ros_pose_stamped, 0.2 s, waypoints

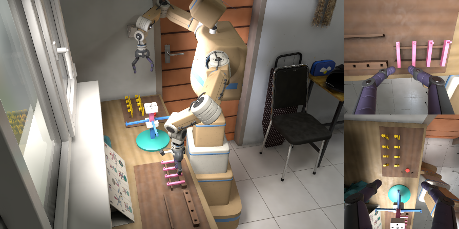R 407 -237 350, 0 0 -100, -98 -20 0, 90, tips 0 -53 146, 0 53 147. L 224 438 125, -1 0 -100, 17 -99 0, 27, tips 0 22 146, 0 -22 147. Base. Camera 292 1483 1177, -3 -82 -57, -100 4 -1
right_pose: {position: {x: 0.4068, y: -0.2370, z: 0.3496}, orientation: {x: -0.774, y: 0.633, z: -0.001, w: 0.001}}
right_gripper: {position: 0.0898}
right_thumb: {thumb_x: 0.0000, thumb_y: -0.0535, thumb_z: 0.1459}
right_index: {index_x: 0.0000, index_y: 0.0529, index_z: 0.1466}
left_pose: {position: {x: 0.2242, y: 0.4375, z: 0.1250}, orientation: {x: -0.996, y: -0.086, z: 0.003, w: 0.001}}
left_gripper: {position: 0.0268}
left_thumb: {thumb_x: 0.0000, thumb_y: 0.0219, thumb_z: 0.1457}
left_index: {index_x: 0.0000, index_y: -0.0215, index_z: 0.1468}
base: {forward: 0.0000, left: 0.0000, turn_left: 0.000}

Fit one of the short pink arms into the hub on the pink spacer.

right_pose: {position: {x: 0.4068, y: -0.2371, z: 0.3497}, orientation: {x: -0.774, y: 0.633, z: -0.001, w: 0.002}}
right_gripper: {position: 0.0895}
right_thumb: {thumb_x: 0.0000, thumb_y: -0.0542, thumb_z: 0.1459}
right_index: {index_x: 0.0000, index_y: 0.0526, index_z: 0.1466}
left_pose: {position: {x: 0.2029, y: 0.4401, z: 0.0985}, orientation: {x: -0.997, y: -0.081, z: 0.000, w: -0.003}}
left_gripper: {position: 0.0275}
left_thumb: {thumb_x: 0.0000, thumb_y: 0.0220, thumb_z: 0.1457}
left_index: {index_x: 0.0000, index_y: -0.0216, index_z: 0.1468}
base: {forward: 0.0000, left: 0.0001, turn_left: 0.001}
